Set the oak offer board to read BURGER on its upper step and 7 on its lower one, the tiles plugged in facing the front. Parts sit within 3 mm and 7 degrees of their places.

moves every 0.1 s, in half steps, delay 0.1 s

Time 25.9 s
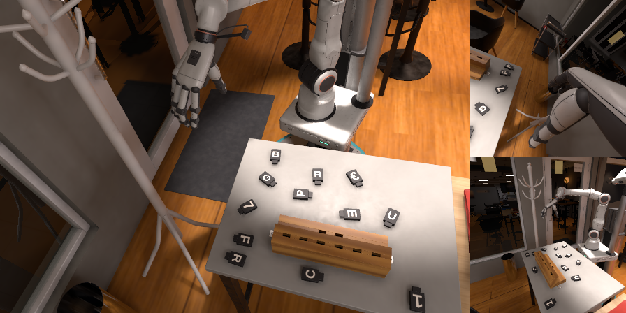C552 R453680436500600500445500416136t521485675i530648677m506649678r482650673l460647646e556635514

hold
Ri499500500m500497500
Ri497500500m500473498r500485502l500497502
Ri494500500m501438479r501441491l502469509
Ri493500499m502424446r502417458l509424494
Rm503446440r503431425l510415454
Rm502478458r502470436l506447436
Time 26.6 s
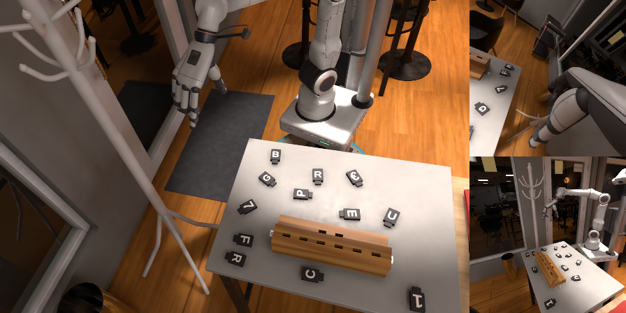C552 R453680436500600500445500417103t521484675i523645677m507572639r484572645l466586649e556635514

Rm501496484l501486452
R500500500m500499491r501500492l500500482
Rm500500494r501500497l501500495
Rl501500497 B496496500
B487487500
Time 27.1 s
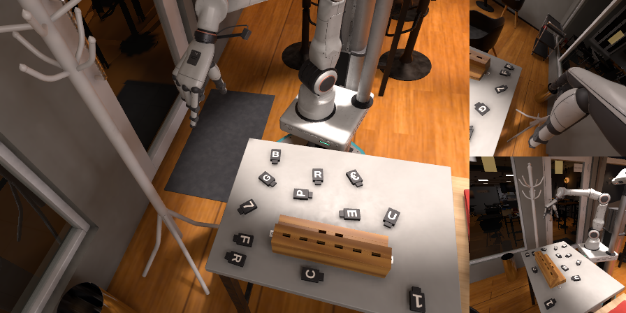C552 R453680436500600500445500416097t521484675i522643678m509562607r486557595l469553589e556635514

Rl501501498 B477476500
B469468500
Rl500501499 B467465500
Rl500501499 B471470500
Rl500501499 B479479500
